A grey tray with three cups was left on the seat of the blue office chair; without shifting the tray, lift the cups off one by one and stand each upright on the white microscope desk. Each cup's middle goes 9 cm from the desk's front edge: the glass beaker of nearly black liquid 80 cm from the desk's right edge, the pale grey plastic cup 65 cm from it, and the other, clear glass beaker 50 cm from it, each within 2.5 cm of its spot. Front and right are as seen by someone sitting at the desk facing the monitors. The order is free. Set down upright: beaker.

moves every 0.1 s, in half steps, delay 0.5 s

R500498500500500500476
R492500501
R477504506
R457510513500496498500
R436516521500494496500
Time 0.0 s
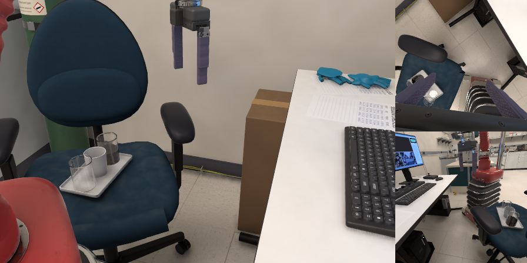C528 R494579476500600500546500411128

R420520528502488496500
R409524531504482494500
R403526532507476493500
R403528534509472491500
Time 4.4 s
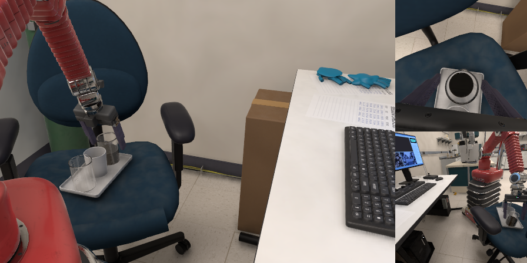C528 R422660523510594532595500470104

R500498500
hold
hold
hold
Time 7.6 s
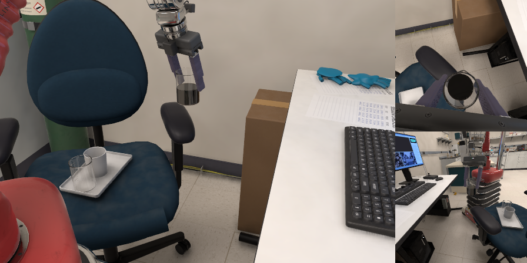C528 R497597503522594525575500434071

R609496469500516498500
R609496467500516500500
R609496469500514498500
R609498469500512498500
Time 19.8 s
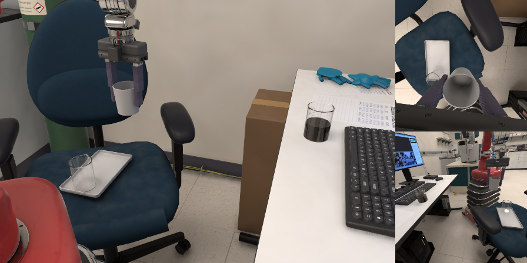C528 R454603486499600500590501456070

R604498460500516500500
R604498460500516498500
R604498458498516498500
R606496458500516498500
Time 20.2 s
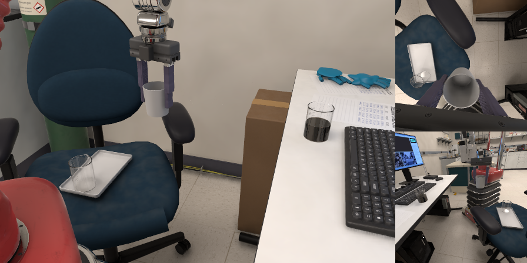C528 R476601478500600500584500446070

R604498458500514498500
R604496460500514498500
R604498460498514500500
R604498458500512500500
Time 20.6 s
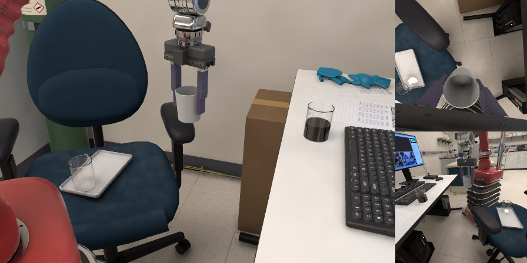C528 R499601469500600500577501436070

R604498458500510498500
R604498458500510498500
R604500460500508498500
R604506460500508498500
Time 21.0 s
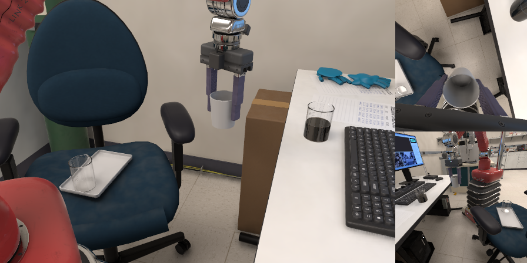C528 R519601461500600500571500429070

R602514460
R600524460500504498500
R583536467
R564546475
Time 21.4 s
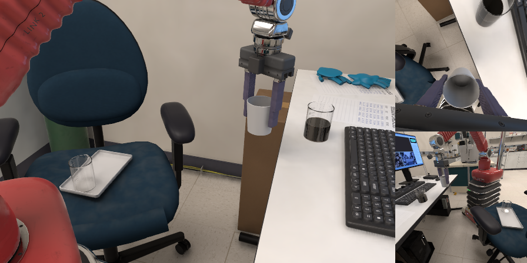C528 R541601452499600500565501424070

R539546487
R519540491
R504530498
R500520500
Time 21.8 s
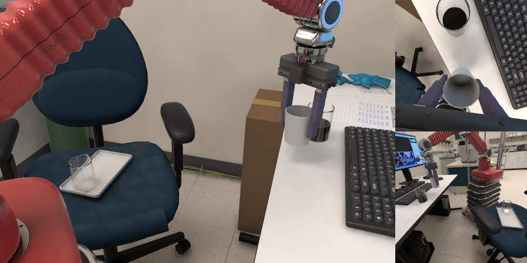C528 R563604444500600500561500421070

R498510500
hold
R500498500
hold
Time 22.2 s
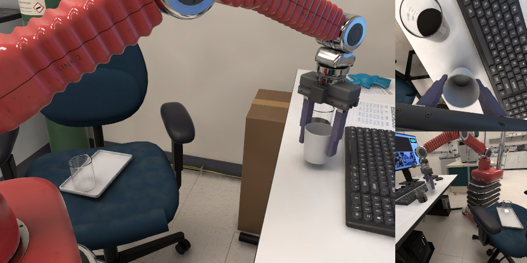C528 R573615440500600500561500421070

R500496500500500500534
hold
hold
R498498500
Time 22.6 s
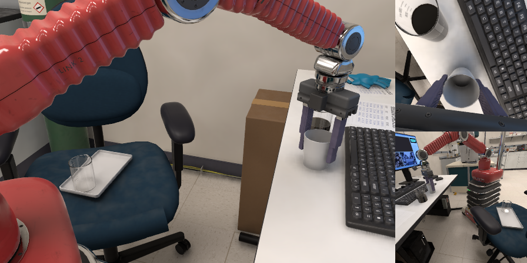C528 R573618440500600500561500421070

hold
hold
hold
hold
hold
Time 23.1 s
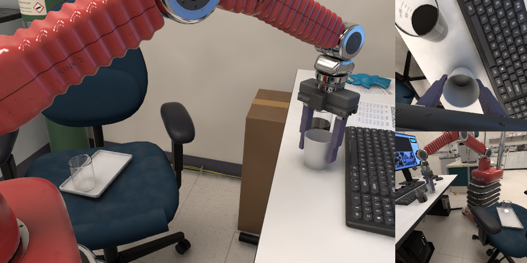C528 R573617440500600500561500421079

hold
R500482500
R500466500
R500442500
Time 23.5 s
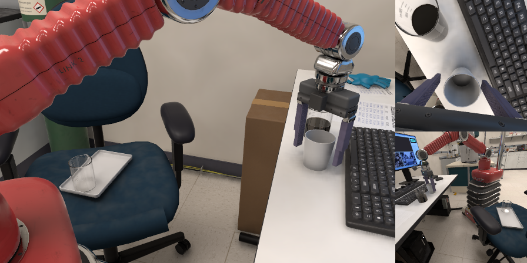C528 R573618440500600500561500421104

R498426500
R492424501
R484434505
R463448509
R441460513
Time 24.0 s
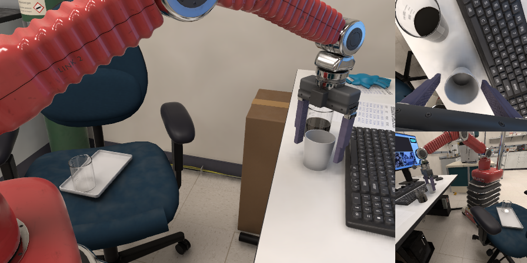C528 R573613440500600500561500421104

R418476520
R402488524500496502500
R395500528498494502500
R393506528500492500500
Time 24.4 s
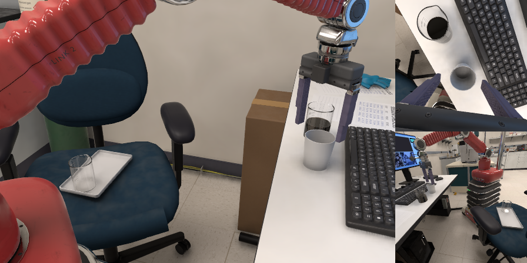C528 R571599441501600500561500421104

R393510528500492500500
R396510526500490502500
R395514528500488502500
R395512528500486500500
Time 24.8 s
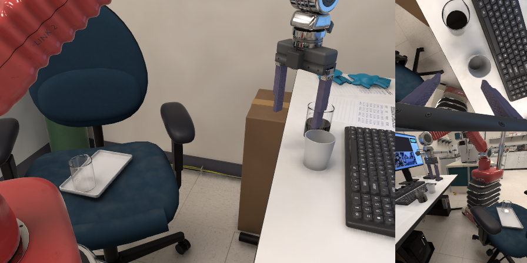C528 R552595445500600500563500422104

R395512528500486500500
R396512526500486502500
R396514526500486502500
R396512526500484502500
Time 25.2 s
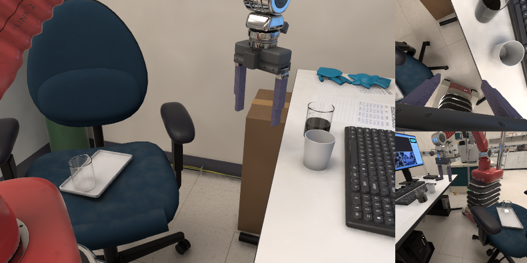C528 R530598451500600500568500426104

R395512528500482502500
R395512528500484502500
R395514528502484500500
R396512526502484500500
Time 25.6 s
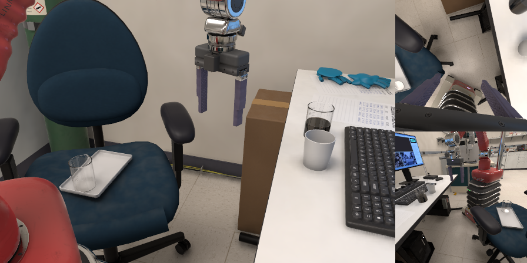C528 R508601457501600500575499434104

R396512526500484502500
R395514528500484502500
R395516528500484502500
R396518526500484502500
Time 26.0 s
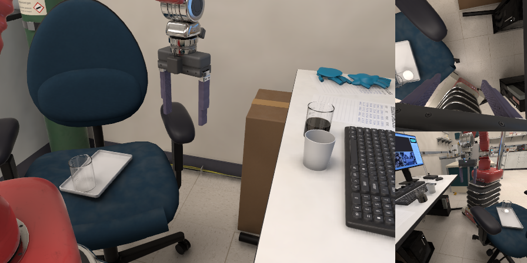C528 R485604463501600499582499443104

R397520528500486502500
R398524526502488502500
R400530526502488502500
R402534526500490500500
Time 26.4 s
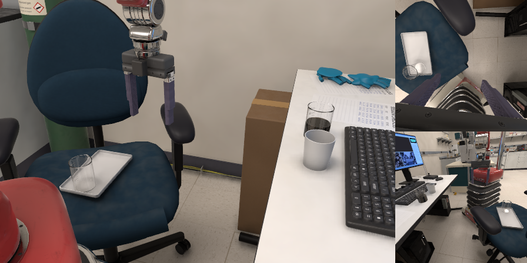C528 R463608469501600500589499454104

R404540524500492500500
R406546523500492502500
R416558523502494502500
R426568520
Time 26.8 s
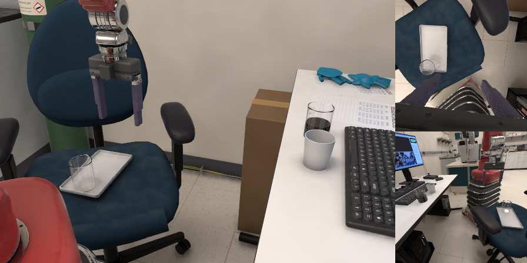C528 R440613474500600500593500463104

R447574514
R467572509
R484558505
R494538502
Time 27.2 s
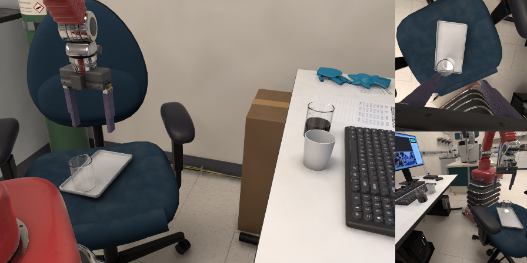C528 R422621479501600499595499469104

R500518500
R500504500
hold
R500496500500498500500
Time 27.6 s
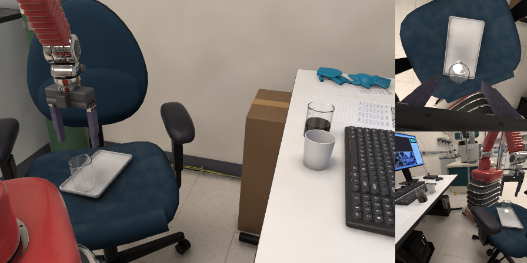C528 R410638482500600500595499470104

hold
hold
R500512500
R500528500
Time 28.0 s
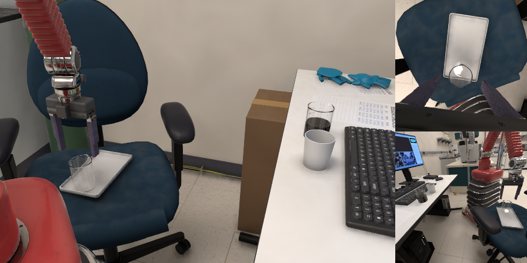C528 R410642483500600500595500470104

R498548498
R498562498
R500566500
R500558502500500500474
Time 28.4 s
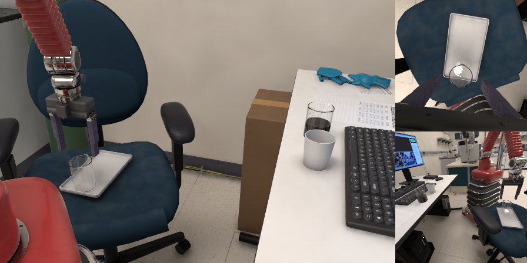C528 R410642483500600500596500471104

R500544500
R500532500
R500516500
hold
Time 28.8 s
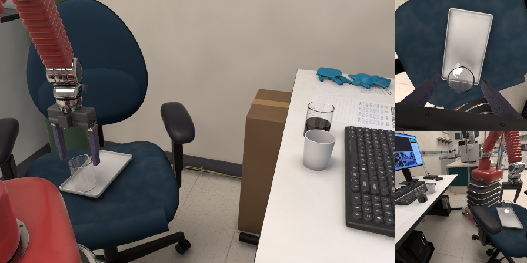C528 R409652482500600500596500471104

hold
R500498500500500500489
hold
hold
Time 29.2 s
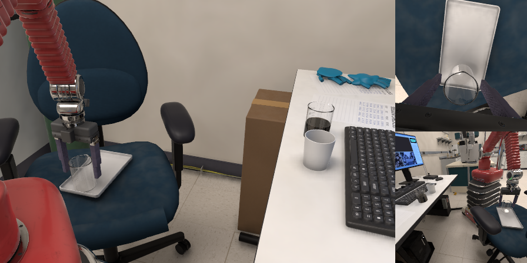C528 R409663482500600499596500471095

hold
hold
hold
R500482500
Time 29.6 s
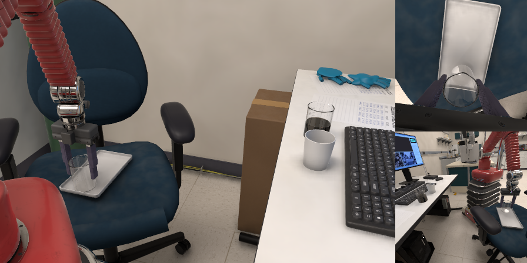C528 R409663483500600500596500470071

R500464500
R500436500
R500414498
R500396498
R502388498
R510386495500502500500
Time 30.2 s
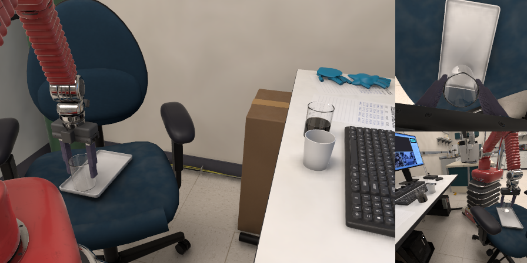C528 R410661482500600500596500471071

R521388490
R535394483498504500500
R548400476498506500500
R561410469500508500500
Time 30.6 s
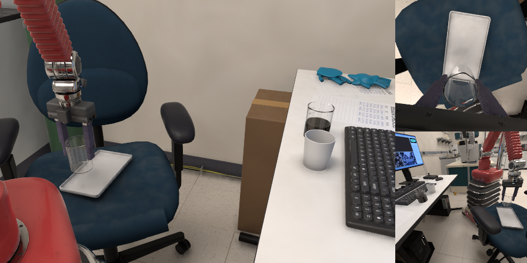C528 R410640482500600500596500470071

R571420462500510500500
R582436456498512500500
R588448455498512498500
R594458451498514498500
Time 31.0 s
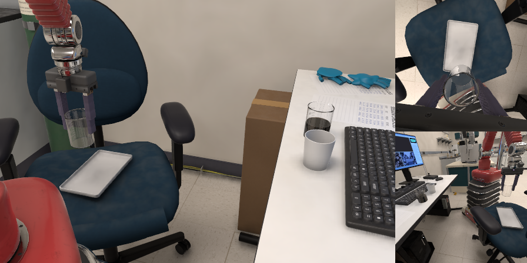C528 R417617479500600500595500468071

R596466450498516498500
R599476448498516500500
R600484450500516498500
R601492448500518498500
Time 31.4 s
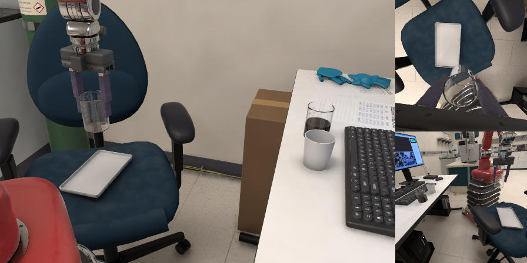C528 R431604471499600500592501461071

R601494448500520498500
R601496448498520498500
R601498448498518498500
R602500448498518498500
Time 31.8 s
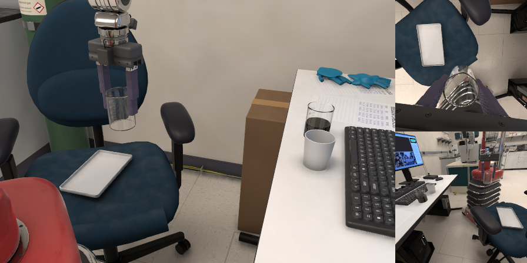C528 R452598460499600500587501451071

R602498448500520498500
R602498448500520498500
R601498448500518500500
R600498450498516500500
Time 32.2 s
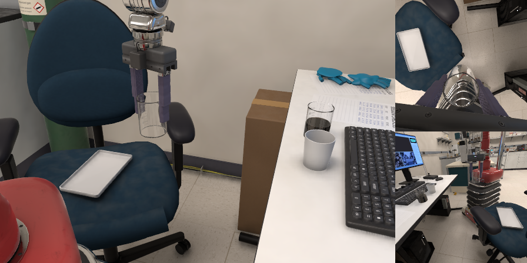C528 R476597448500600500578500438071

R601498448498516498500
R602498448498516498500
R602498448500516498500
R600498450500514498500
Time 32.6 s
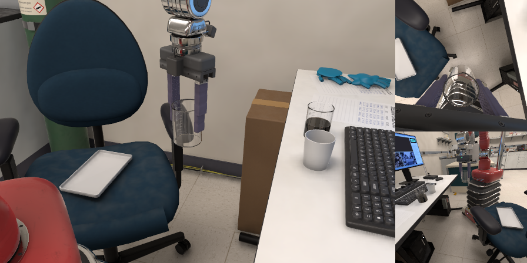C528 R495597438500600500570501428071

R601498448500512498500
R601502448498510498500
R601506448498508498500
R598514450500506498500
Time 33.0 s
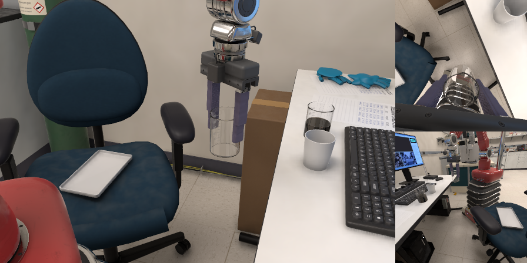C528 R520597426499600500559501420071

R596522452500504498500
R580534458
R563544469
R538546481
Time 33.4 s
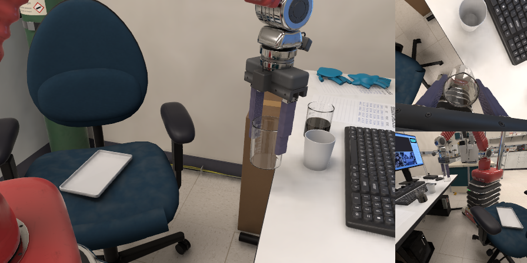C528 R539598416499600500554500416071

R519542489
R506532496
R500522500
R498508500
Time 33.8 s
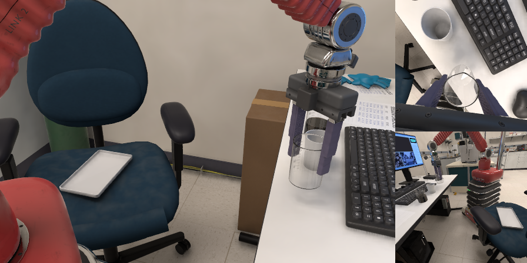C528 R558604406499600500551500414071

hold
hold
R500498500500500500533
hold
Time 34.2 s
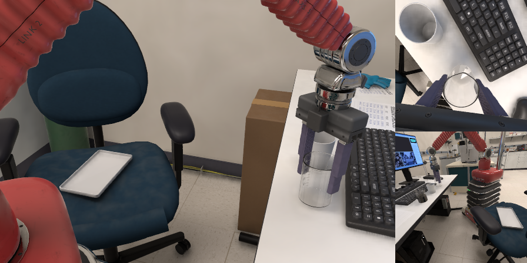C528 R562613404500600500551500414071

hold
hold
hold
hold
hold
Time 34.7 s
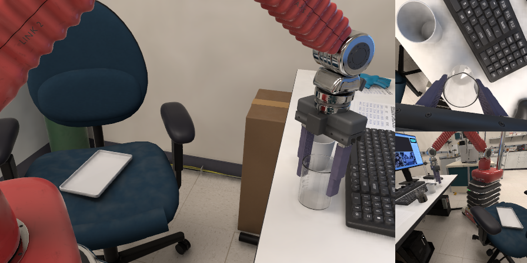C528 R562614404500600500552500414071

hold
R498494500
R498484500
R500470500
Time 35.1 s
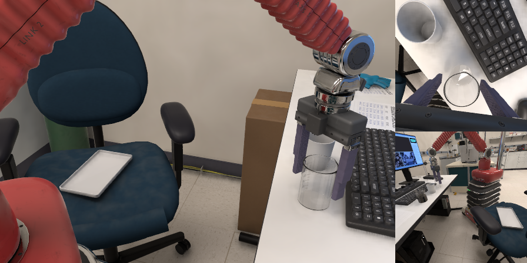C528 R562614404500600500552500414101

R500448500
R498428500
R496410500
R492404497
R481408492
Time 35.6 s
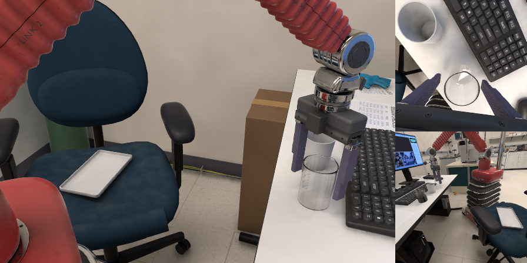C528 R562613404500600500552500414104

R467420485
R453436480
R447450480
R453468482
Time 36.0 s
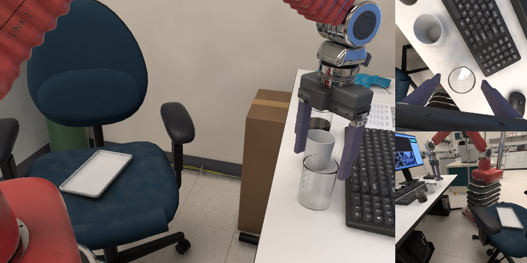C528 R561599404500600500552500414104

R467482487
R483492493
hold
hold
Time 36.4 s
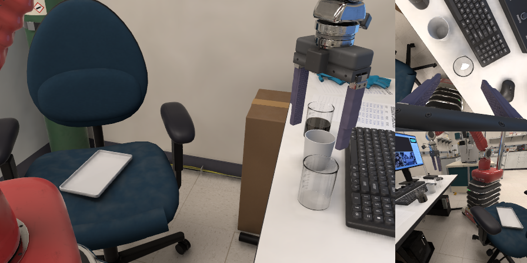C528 R555582402501600500552499414104

hold
hold
hold
hold
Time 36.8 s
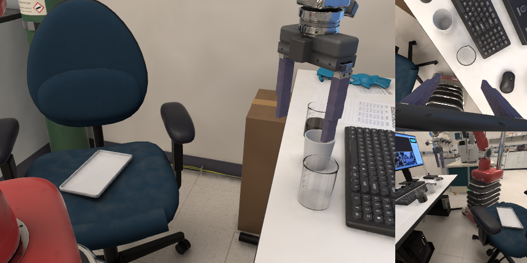C528 R548577399501600500552499414104

hold
hold
hold
hold
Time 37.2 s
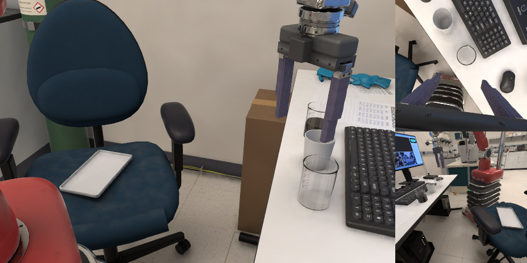C528 R548577399500600500552500414104

hold
hold
hold
hold
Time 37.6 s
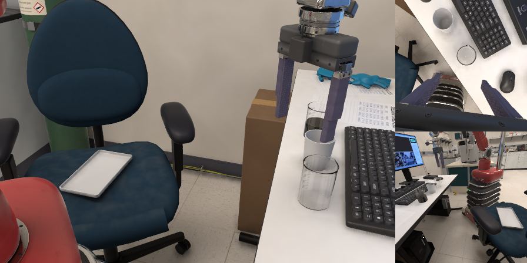C528 R548577399500600500552500414104

done
